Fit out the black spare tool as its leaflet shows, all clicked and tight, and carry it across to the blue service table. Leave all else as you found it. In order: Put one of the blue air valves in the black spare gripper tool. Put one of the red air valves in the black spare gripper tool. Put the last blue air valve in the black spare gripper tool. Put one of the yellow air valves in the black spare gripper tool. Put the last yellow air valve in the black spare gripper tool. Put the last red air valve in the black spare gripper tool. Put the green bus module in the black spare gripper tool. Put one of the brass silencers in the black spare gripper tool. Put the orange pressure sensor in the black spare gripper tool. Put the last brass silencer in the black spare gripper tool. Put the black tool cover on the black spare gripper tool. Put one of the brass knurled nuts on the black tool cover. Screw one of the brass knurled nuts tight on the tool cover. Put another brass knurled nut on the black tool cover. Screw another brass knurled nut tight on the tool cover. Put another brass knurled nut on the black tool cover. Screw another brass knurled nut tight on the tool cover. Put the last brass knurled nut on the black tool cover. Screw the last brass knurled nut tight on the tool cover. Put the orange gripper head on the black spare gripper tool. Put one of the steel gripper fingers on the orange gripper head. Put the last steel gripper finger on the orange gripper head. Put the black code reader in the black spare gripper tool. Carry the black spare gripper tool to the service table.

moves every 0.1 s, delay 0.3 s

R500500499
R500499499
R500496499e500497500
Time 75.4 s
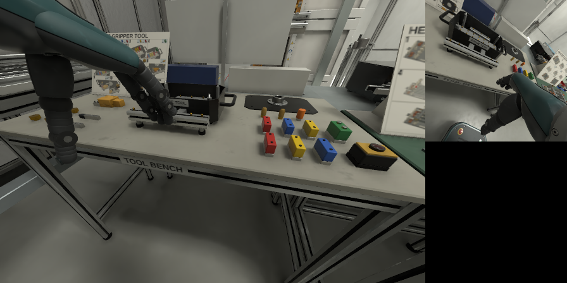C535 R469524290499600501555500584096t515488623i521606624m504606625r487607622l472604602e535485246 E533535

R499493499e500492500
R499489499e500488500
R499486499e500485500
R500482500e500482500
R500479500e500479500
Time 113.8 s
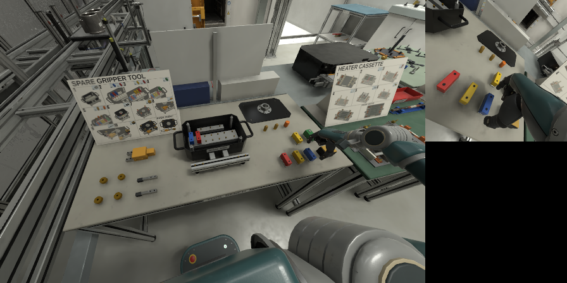C552 R611625337498600501480499598048t515504625i515590625m506544574r490540566l478539559e621568232 E483552

hold
hold
R499500500
hold
R498500501
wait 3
R499510500501500500500
R499521501t500502500i500497500
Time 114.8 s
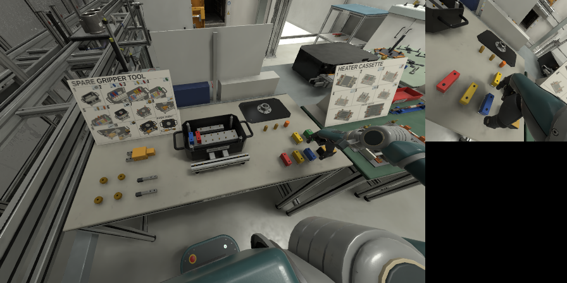C552 R611625338498600501480499598048t515504625i515590625m506544574r490540566l478539559e621568232 E483552

R499524501t500504500i500495500e500504506
R499519500i500495500e500504505
R499512499t500504500i500495500e499505502
R498506499t500503500i500495500e500501503
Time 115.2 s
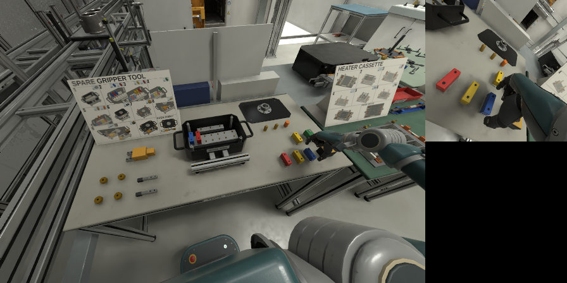C552 R611629338498600502480498598047t515504625i515590625m506544574r490540566l478539559e621568233 E483552

Rt500503500i500495500e500500502
Rt500503500i500495500
R499500499t500503500i500495500
Rt500499500i500495500
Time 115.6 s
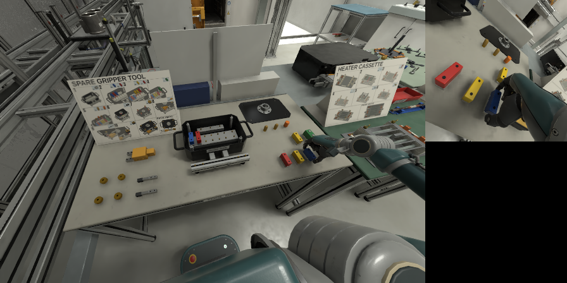C552 R611636338498600502480498598039t515509625i515583625m506544574r490540566l478539559e621570234 E483552

Rt501505500i501494500
Rt501513499i502488498m500500497r500500497l501500498
Rt501521498i502483497
R499500500m500500497r500500497l501501497
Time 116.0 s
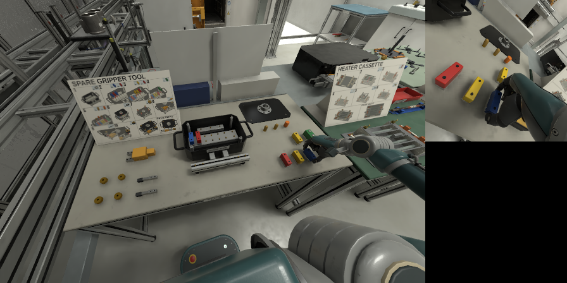C552 R611636338498600502480498598036t515510625i515578625m506544574r490540566l478539559e621570234 E483552

R499497500t501521497i501481496m500500497r500500497
R499484500m500500497l500500498
R499467500m500500497r500500497l500500498
R497452500e500498496
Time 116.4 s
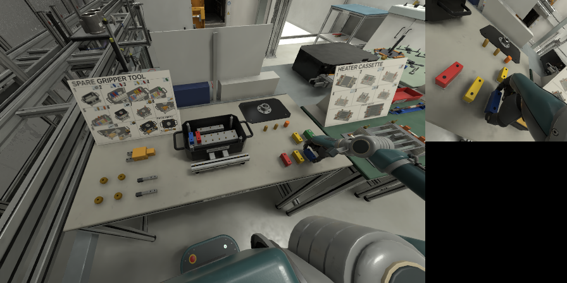C552 R611636338498600502480498598034t515512625i515577625m506544571r490540562l479540556e621570234 E483552

R493446501t501520497m500500497r500501497l500501498e500499498
R480451504
R466461506m500500497r500501498l500501498
R452478508
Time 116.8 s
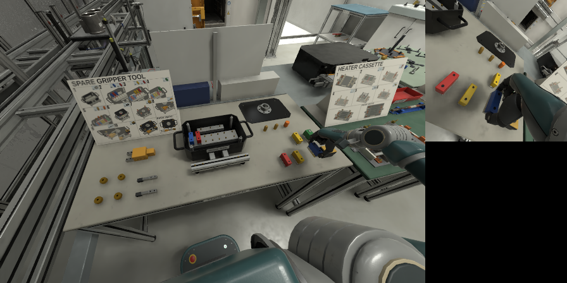C552 R611622338498600502480498598033t515512625i514577625m506544567r490540559l479540554e621568232 E483552

R445490509m500501498r499501498l500501498e503494522
R442498510e503494526
R442499510e502492531
R442500509e501488535
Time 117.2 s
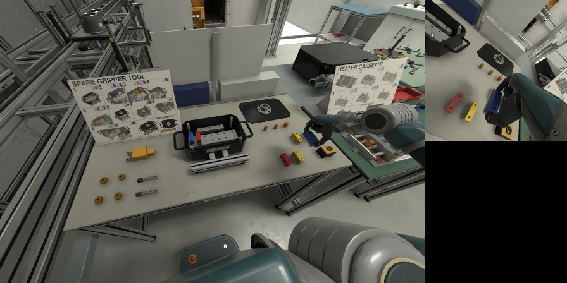C552 R597608341498600502480498598034t515512624i514577625m506544564r490541557l478541552e622566235 E483552

R442500509e499489539
R442500508
R442499509
R442500509
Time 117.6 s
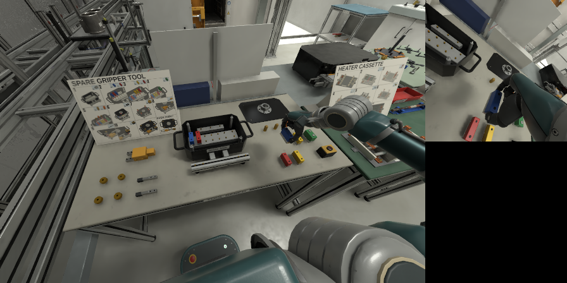C552 R573608345498600502480498598034t515512624i514577625m506545563r490542556l478542551e623562248 E483552

R442499509
R442499508
R442499508
R443499509t500520497r500501500
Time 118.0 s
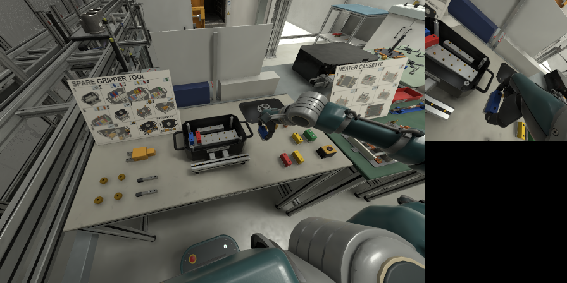C552 R550608349498600501480498598034t515512624i514577625m506545563r490542556l478542551e620556268 E483552

R443499509e463484552
R443499508e461485548
R443499508e456487545
R443501508e454491541
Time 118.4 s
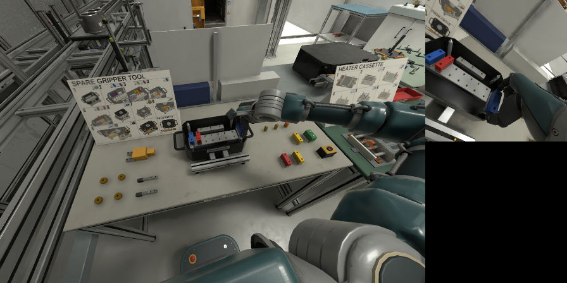C552 R527608353498600501480498598034t515512624i514577625m506545563r490542556l478542551e610549290 E483552

R444505508e452495537
R453517507e457504530
R466529505e468511521
R482533501500500501500
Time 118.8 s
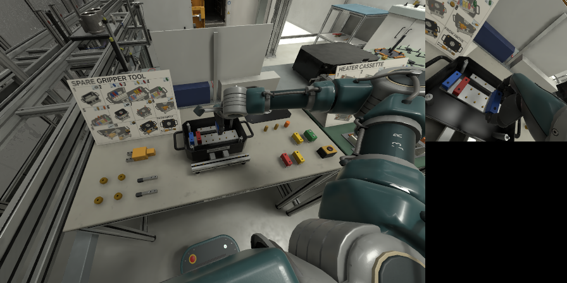C552 R504609356498600501480499598034t514512624i514577625m506545563r490543556l478542551e592544310 E483552

R494527499
R499515498
R500507499
R500502499
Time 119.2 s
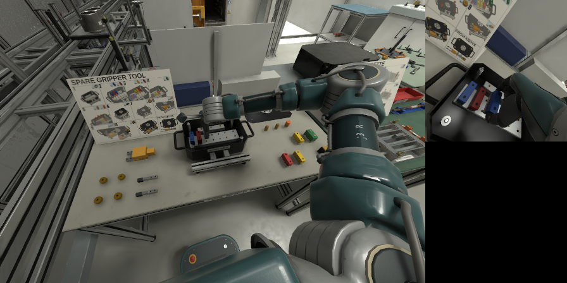C552 R492619358498600501480499598034t514512624i514577625m506545563r490543556l478542551e577546319 E483552

R500501499
hold
hold
hold
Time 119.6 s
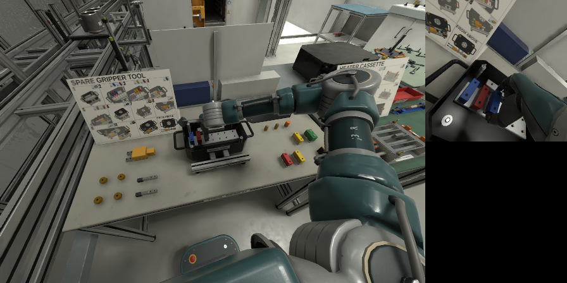C552 R492622358497600501480499598034t514512624i514577625m506545563r490543556l478542551e577549320 E483552

hold
hold
R500499498
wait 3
R498501499
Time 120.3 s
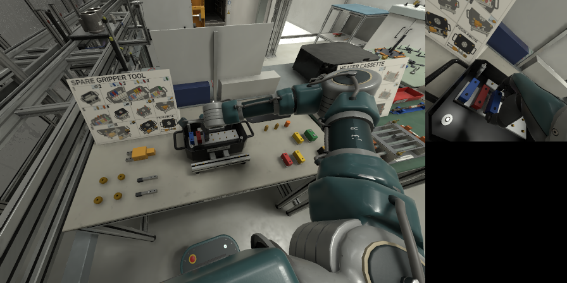C552 R492622358497600501480499598034t514512624i514577625m506545563r490543556l478542551e577549320 E483552

R498504499500501501500
R499505498
R500505498
R499505498
R499506499
hold
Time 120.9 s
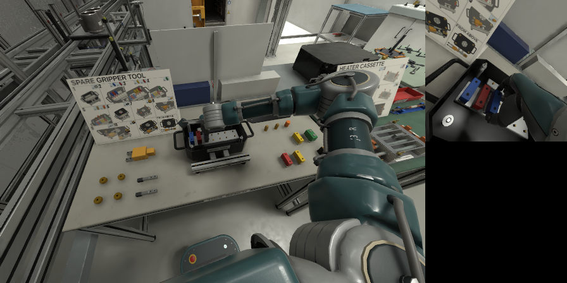C552 R492624358496600501481498598034t514512624i514577625m506545563r490543556l478542551e577550320 E483552

hold
hold
R500503498t501524496i503477495
R500506498t502533493i505469492
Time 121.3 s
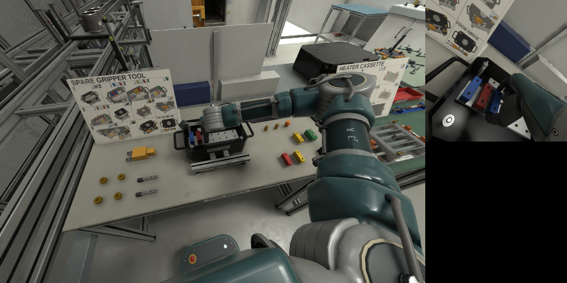C552 R492626358496600501481498598034t514512624i514577625m506545563r490543556l478542551e576551320 E483552

R500509498t502534492i505468491
R500513498t502535492i504467490
R499515498t503535492
R500517498
R500516498
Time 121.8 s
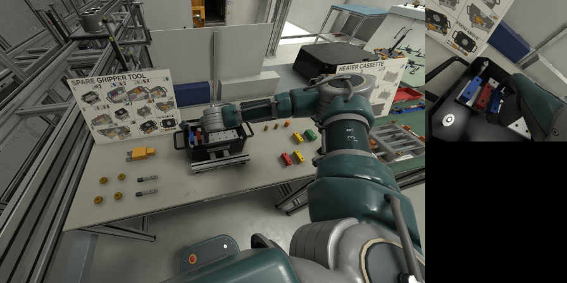C552 R492626359496600502481498598033t514512624i516577625m506545563r490543556l478542551e576552321 E483552

R501515498
R501511498e499502501
R501507498e501498499
R500506498
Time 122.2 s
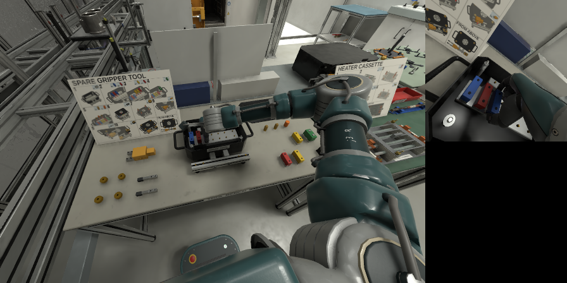C552 R491627360496600502481497598033t512512624i515576625m506545563r490543556l478542551e576553322 E483552

hold
hold
R500505498t504527495i503475494
R500503498t501509499i501491499
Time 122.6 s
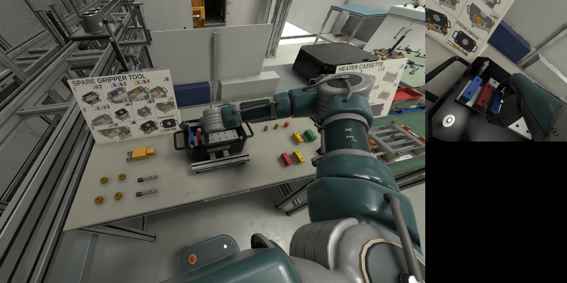C552 R492627359496600501481498598033t513512624i515576625m506545563r490543556l478542551e576551321 E483552

R500502498t500499500i500501500
R500500498t500499500
R500499498t500499500i500502500
R500497498t500499500i500502500
R500495498t500496500i500506500m500500502r500499501l500499501
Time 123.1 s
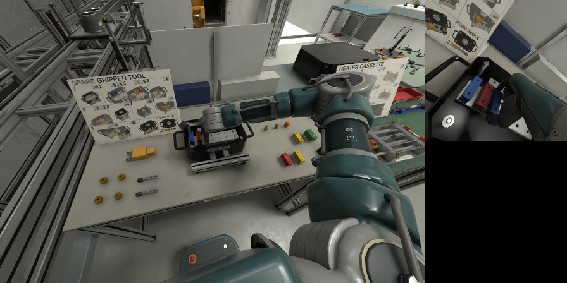C552 R492627359496600501481498598036t513510624i515578625m506545563r490543556l478542551e576551320 E483552

R499491498t501495500i500509500m500499506r500497503
R499483499t502497500i500506500m500500506r500498506l501498505
R501473499t502500500i500502500m500500506l501499503
R509464497t501498500i500503500m500500505r500500503l501499506
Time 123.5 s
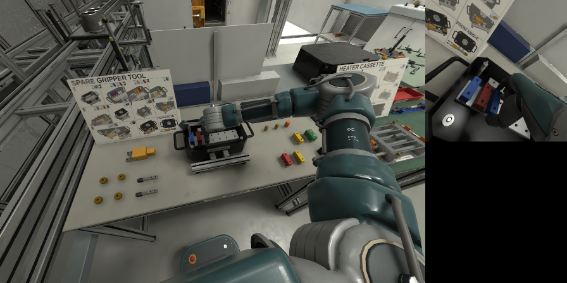C552 R492625358496600501481499598041t513507624i515583625m506545564r490542556l478541551e576551320 E483552

R520460494m500499504r500500502e526482484
R535469491r500500502l500499504e536486476
R545482489m500500501r500500502e543495469
R551494487m500500501r500500502e546504463
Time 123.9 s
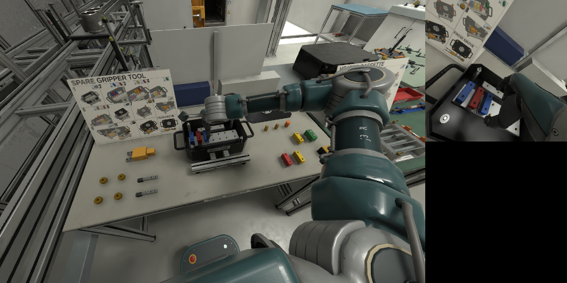C552 R495614357496600501481498598047t515505624i515588625m506544572r490540562l479540557e580547318 E483552

R552498487r500500502
R551500487500499499500
R551500487
R552500487
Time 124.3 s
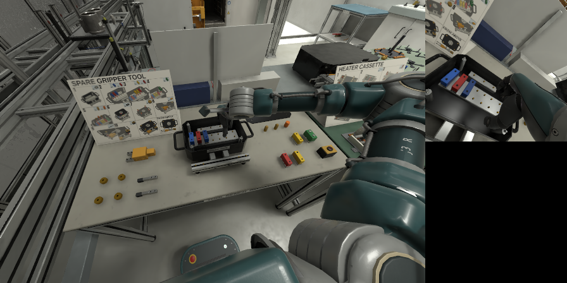C552 R513608353496600501481498598048t515504624i515590625m506543574r490540565l478539559e596544306 E483552

R552499487
R552499487
R551499487
R551500487
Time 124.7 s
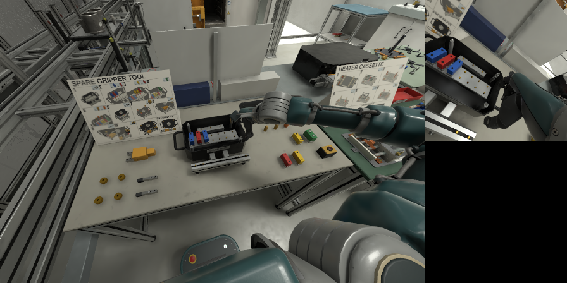C552 R534608349497600501480498598048t515503624i515590625m506543574r490540566l478539560e612550287 E483552

R552500487500500499500e512520444
R552500488e507521448
R551500487
R552500487
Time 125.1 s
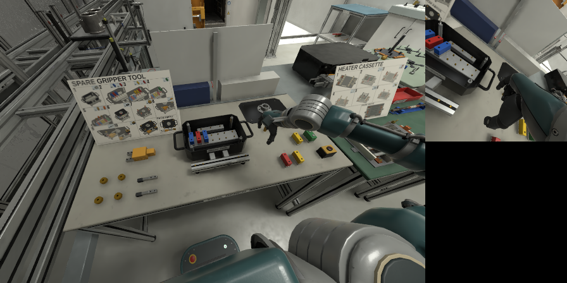C552 R556608344497600502480498598048t515503624i515590625m506543574r490540566l478539560e621557264 E483552

R552501487
R551505488500500499500e497511464
R548512489e496510471
R536525491e496509480
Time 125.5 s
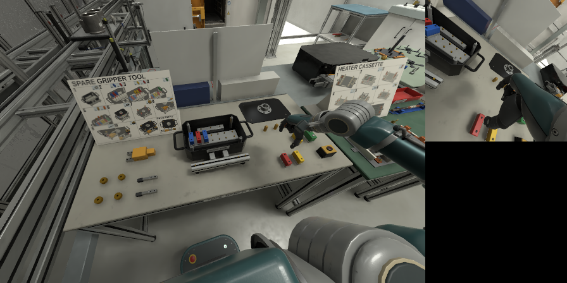C552 R577608339497600502480498598048t515503624i515590625m506543574r490540566l478539560e623564244 E483552

R523535494
R510535497
R503526499
R499515499
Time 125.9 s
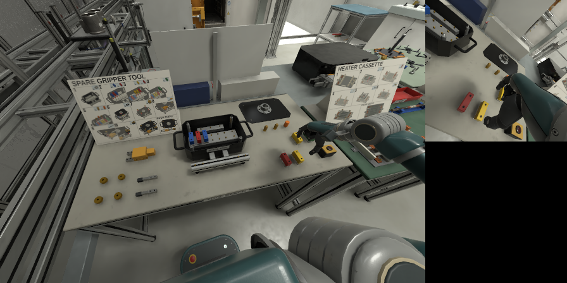C552 R595615335498600502480498598048t515503624i515590625m506543574r490540566l478539560e621567232 E483552

R499507499
hold
R499500500
hold
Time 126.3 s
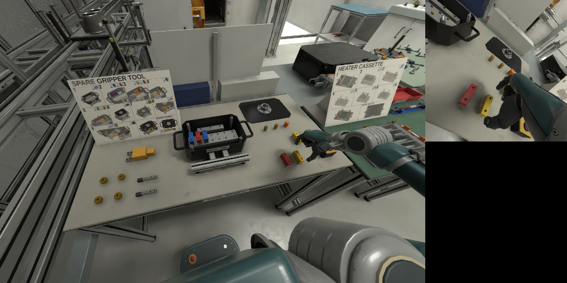C552 R597625335498600502480498598048t515503624i515590625m506543574r490540566l478539560e621567231 E483552

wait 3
R498500500
hold
hold
R499499500
hold
R499501500
R500511499e500502500
R501521498500499500500t500504500i500496500e500503501
R500524498t500506500i500494500e500503501
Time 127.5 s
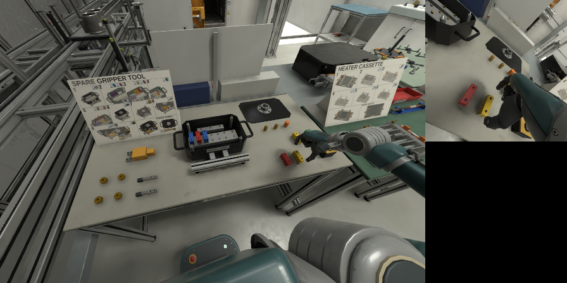C552 R597625335498600502480498598048t515503624i515590625m506543574r490540566l478539560e621567231 E483552

R499520498t500506500i500494500e500502503
R499512499t500506500i500494500
R499506499t500505500i500494500
Rt500504500i500495500
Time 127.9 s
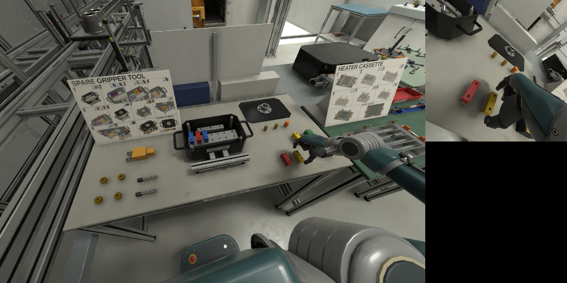C552 R597632335498600502479498598043t515507624i515586625m506543574r490540566l478539560e621568232 E483552

Rt500499500i500499500
Rt501506500i501493500m500500499l501500499
R499501500t501513499i501486499m500500497r500500497l501501497
Rt502519498i502481497
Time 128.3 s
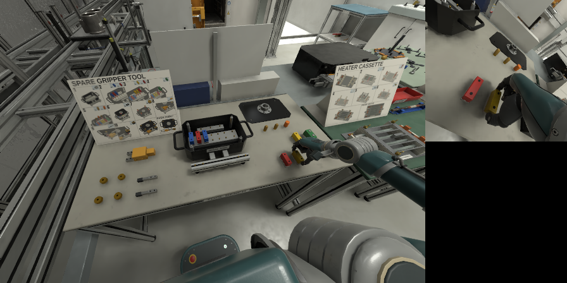C552 R597635335498600502479498598036t515511624i515580625m506543574r490540566l478539560e621568232 E483552

Rt501519498m500500497r500500497l501500497
Rt502521497i502481497m500500497r500500497l500500498
Rt501521497m500500497l500500498
R499498499m500500497r500500497l500500498
R499486499
R499471500m500500497r500501497l500501498
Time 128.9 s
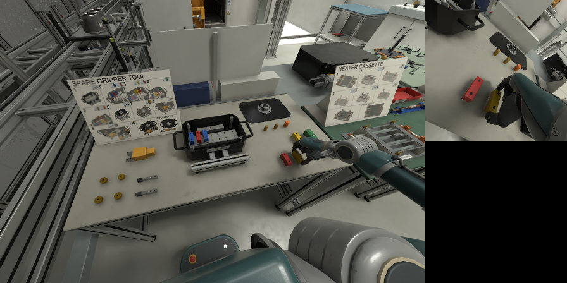C552 R597635335498600502479498598033t515513624i515578625m506543570r490540562l479539556e621568233 E483552

R498456501e499500496
R495449501t502520497m500500497r500501498l500501498e500499497
R485450504e501499505
R473459507
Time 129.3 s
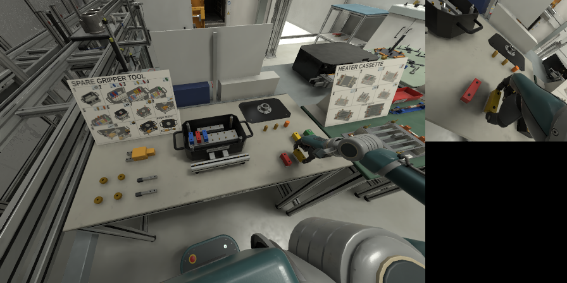C552 R597630335498600502479498598033t515513624i515578625m506543567r490540559l479540553e621567231 E483552

R459473511m500501499r500501499l500501499
R451488513
R447497514
R446499513r499502499e501492541
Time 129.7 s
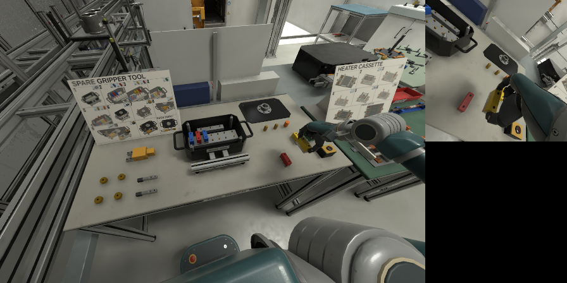C552 R592611336498600502479498598033t515513624i515578625m506543564r490541557l478541552e622567233 E483552

R446499513
R446499513
R446500513
R446500512
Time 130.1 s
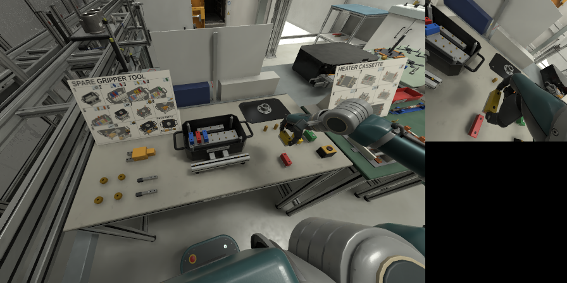C552 R572608341498600501479498598033t515513624i515578625m506544563r490542556l478542551e623562248 E483552

R447499512
R447499512
R447499513
R447499513e469482551
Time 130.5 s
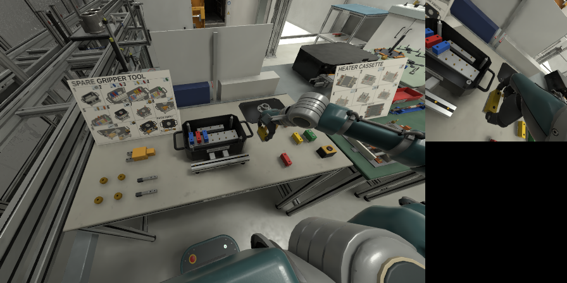C552 R550608347498600501479498598033t515513624i515578625m506544563r490543556l478542551e620556269 E483552

R447499512
R448498512
R448502512
R449506512500500501500
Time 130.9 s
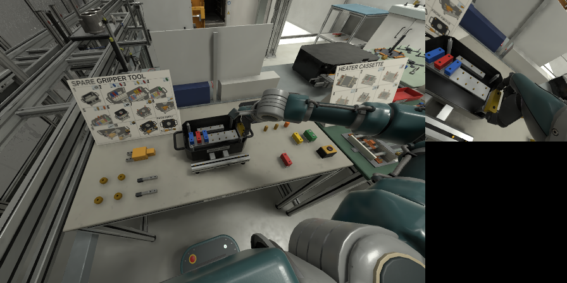C552 R529608353498600501479499598033t515513624i515578625m506544563r490543556l478542551e609548292 E483552

R459519509
R471530505e471509522
R486532501e482511513
R495525499
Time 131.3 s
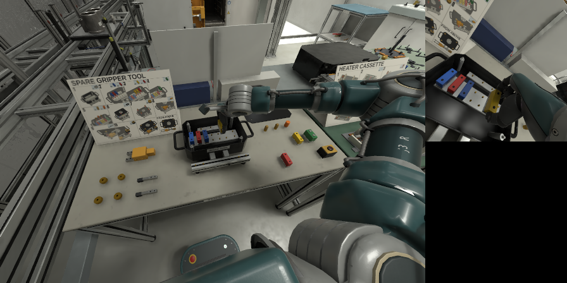C552 R508609358498600501479499598033t515513624i515578625m506544563r490543556l478542551e592544309 E483552

R500515498
R500507499
hold
R499500499
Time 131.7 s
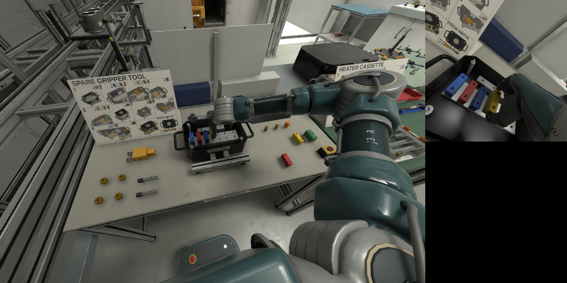C552 R500621360498600501479499598033t515513624i515578625m506544563r490543556l478542551e584548316 E483552

hold
hold
hold
hold
R500499498
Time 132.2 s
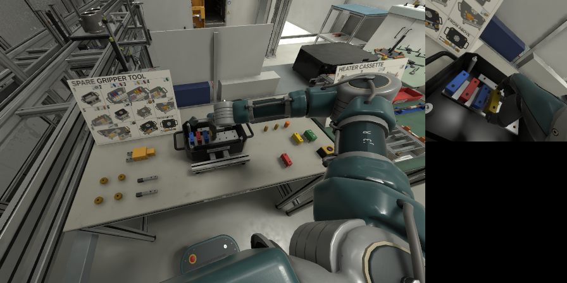C552 R500623360497600501479499598033t515513624i515578625m506544563r490543556l478542551e584549316 E483552

hold
R500499498
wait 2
R500502499
R500504499
R500505499
R500505499
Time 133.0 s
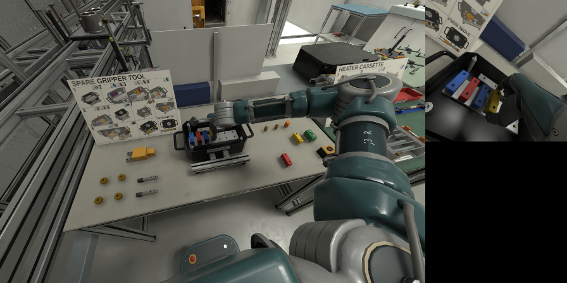C552 R500623360497600501479499598033t515513624i515578625m506544563r490543556l478542551e584550316 E483552

R500506498
R499505498
R499503499
hold
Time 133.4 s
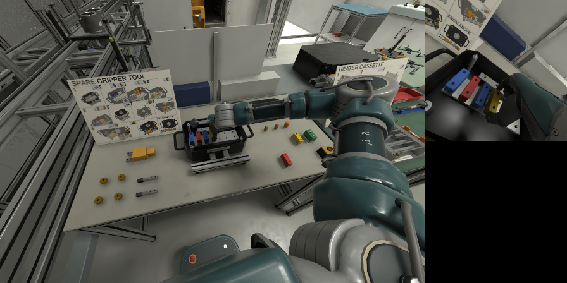C552 R501625360497600501479499598033t515513624i515578625m506544563r490543556l478542551e584551316 E483552

hold
R500504499t503529494i503471493
R500507499t503533492i503467491
R500509498t503534492
R500512498
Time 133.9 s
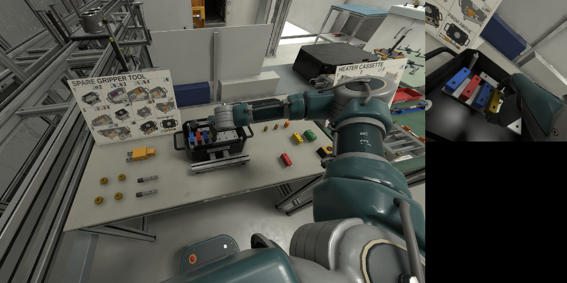C552 R500626360497600501479498598033t515513624i515579625m506544563r490543556l478542551e584551316 E483552

R501515499
R501517499
hold
R501515498
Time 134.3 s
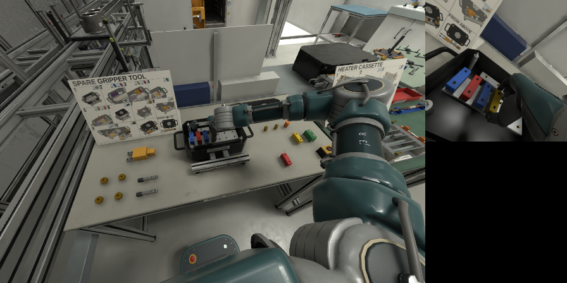C552 R500627361497600502479498598033t515513624i513578625m506544563r490543556l478542551e583552317 E483552

R501511498
R501507498
R501506498
hold
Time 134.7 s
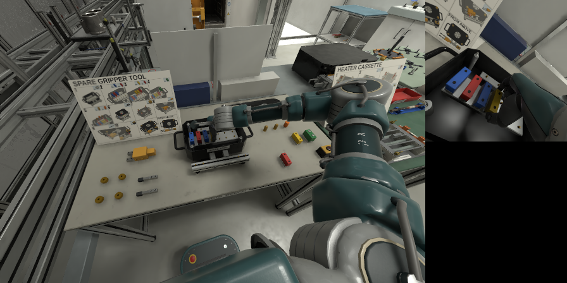C552 R500627361497600502479497598033t515513624i513577625m506544563r490543556l478542551e583553318 E483552

hold
R501505498t501518497i503483497
R501503498t499500500i500499500e499498500
R501501498t500499500i500501500
R500500498t500499500i500501500
